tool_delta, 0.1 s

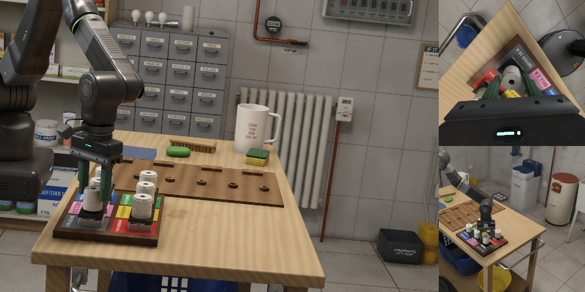R -219 505 1501, 0 100 0, -82 0 57, 51. Base. Camera 1447, 3 24 97, 99 -10 0

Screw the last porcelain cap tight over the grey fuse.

R500500501500500448500
